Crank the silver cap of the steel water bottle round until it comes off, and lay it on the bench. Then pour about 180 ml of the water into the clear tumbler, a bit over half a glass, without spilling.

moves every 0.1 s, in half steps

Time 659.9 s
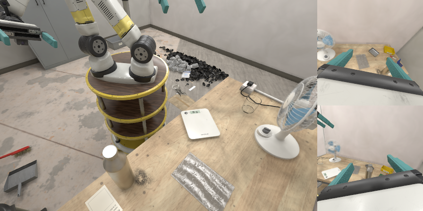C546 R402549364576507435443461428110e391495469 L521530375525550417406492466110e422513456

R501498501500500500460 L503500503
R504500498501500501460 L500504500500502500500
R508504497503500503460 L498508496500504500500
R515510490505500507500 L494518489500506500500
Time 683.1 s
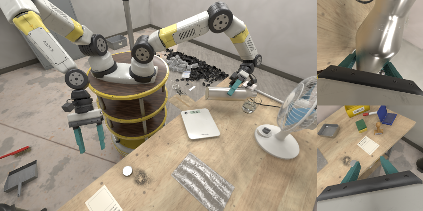C546 R437632314515577438402503480065e379520399 L593639397438544435495415447077e569552438

L500494503500500503500
L497492503500500503500
L497494503
hold
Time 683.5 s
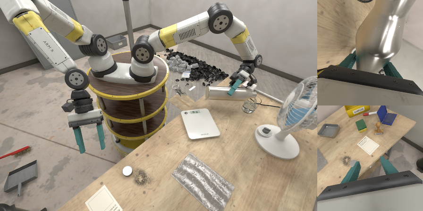C546 R437632314515577438402503480065e379520399 L593639398437543435497415447077e569552438

hold
hold
hold
hold
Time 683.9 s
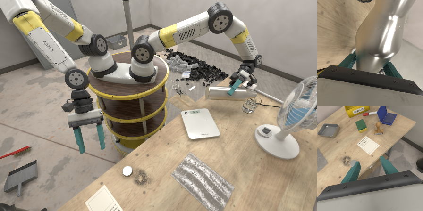C546 R437632314515577438402503480065e379520399 L593639398437543435497415447077e569552438

hold
L500494503500500503500
hold
hold
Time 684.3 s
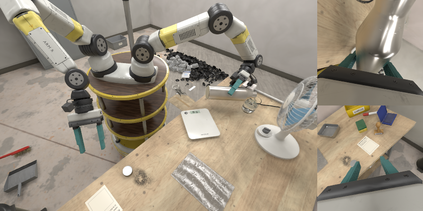C546 R437632314515577438402503480065e379520399 L593638398437542435498415447077e569553438

hold
hold
hold
hold
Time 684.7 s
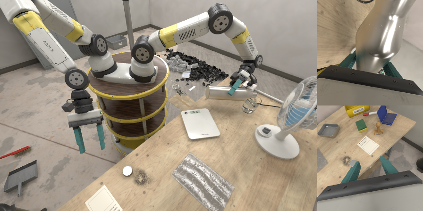C546 R437632314515577438402503480065e379520399 L593638398437542435498415447077e569553439

hold
hold
hold
L499498501
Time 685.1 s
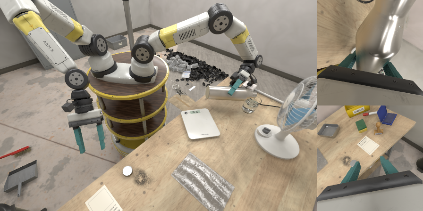C546 R437632314515577438402503480065e379520399 L593638398437542435498415447077e569553439

L497500503498500496500
L497510503498500487500
L499516501498500479500
L500520503496500475500
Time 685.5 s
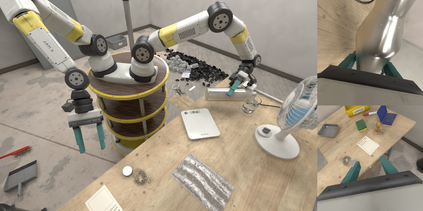C546 R437632314515577438402503480065e379520399 L593641398440545435492415448077e568550438

L503518503493500472500
L504504501492502471500
L504488501490502469500
L503482503491502475500e484468515
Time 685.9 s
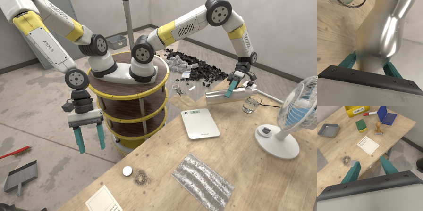C546 R437632314515577438402503480065e379520399 L594643397452555432470417453077e565543439

L503482503492502485500
L503488503495502493500
hold
hold
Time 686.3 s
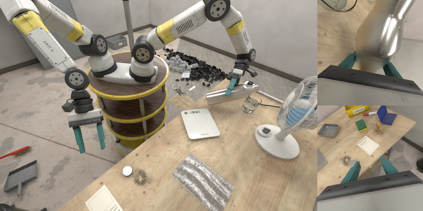C546 R437632314515577438402503480065e379520399 L595641397456557430463418457077e563540441

hold
hold
hold
hold
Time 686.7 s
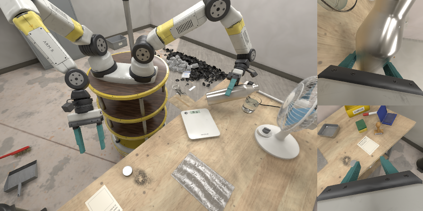C546 R437632314515577438402503480065e379520399 L595641397456557430463418457077e563540441

hold
L500494503499500499500
L501490501497500494500
L504486501494502489500
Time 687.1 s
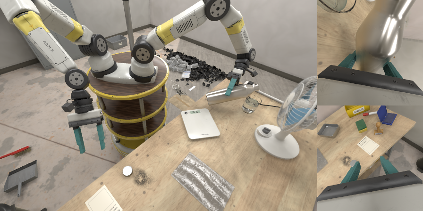C546 R437632314515577438402503480065e379520399 L595641397457557430461418457077e562539441

L507482501489504482500
L510478501486506476500
L511474500485508472500
L510474498486508471500
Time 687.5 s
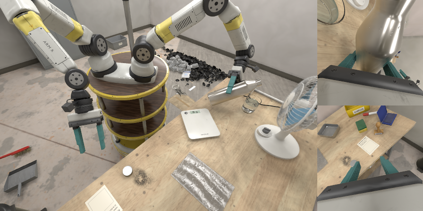C546 R437632314515577438402503480065e379520399 L598637397465558426445424467077e560535444

L506476497489508471500
L503476494492508468500
L501476490493508466500
L501476490493508466500
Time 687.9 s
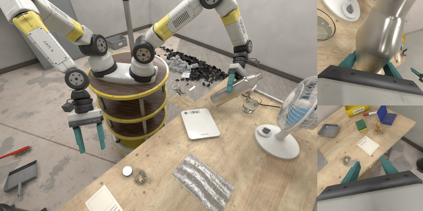C546 R437632314515577438402503480065e379520399 L599632395475560424425438475077e554528445

L502476489495508468500
L501478487495508468500
L499480483493506466500
L499484480493506466500
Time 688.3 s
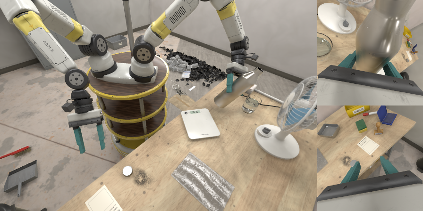C546 R437632314515577438402503480065e379520399 L600629392485562423412456482077e548522445

L499490477495508468500
L501500479493508466500
L499512483493508466500e499498513
L501524490493506466500
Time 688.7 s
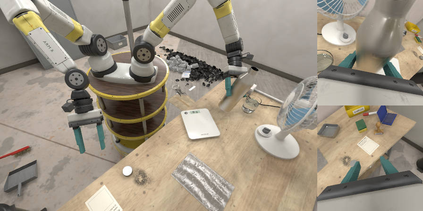C546 R437632314515577438402503480065e379520399 L600629386499560420402484489077e546520446

L501532496493506469500
L499540499496504480500
L497544500
L497532500
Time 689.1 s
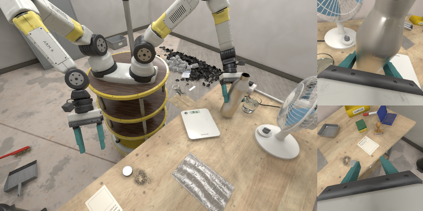C546 R437632314515577438402503480065e379520399 L600638385506558419400499492077e550524448

L499518501
L497506503
L499502504499500499500
hold
